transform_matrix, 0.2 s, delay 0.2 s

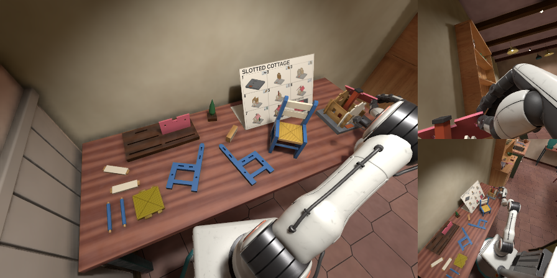R 590 -672 186, 89 -35 -30, -5 -73 68, 0, tips 21 56 176, 33 75 178, 9 76 177, -14 61 79, -31 59 72. Base. Camera 17 146 727, 63 -6 -78, -10 -99 0
matrix: 0.452 -0.055 0.890 0.590 0.593 -0.727 -0.345 -0.672 0.666 0.684 -0.296 0.186; gripper: 0.000; thumb: 0.021 0.056 0.176; index: 0.033 0.075 0.178; middle: 0.009 0.076 0.177; ring: -0.014 0.061 0.079; little: -0.031 0.059 0.072
base: 0.000 0.000 0.000

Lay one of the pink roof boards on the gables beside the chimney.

matrix: 0.507 -0.081 0.858 0.590 0.547 -0.739 -0.393 -0.668 0.666 0.669 -0.330 0.190; thumb: 0.025 0.070 0.171; index: 0.031 0.064 0.173; middle: 0.009 0.071 0.175; ring: -0.014 0.060 0.080; little: -0.030 0.059 0.073
